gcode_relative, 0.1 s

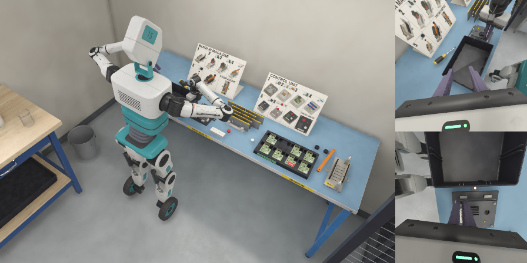R 361 -158 59, 0 -1 -100, 99 -15 0, 8. L 366 159 251, 33 -47 -82, -82 -57 0, 48. Base. Camera -896 -994 1505, 57 36 -74, 57 -82 4

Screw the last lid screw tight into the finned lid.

T1 G91 G1 X0.0 Y0.0 Z0.0 A0.0 B0.0 C0.0 S22.7
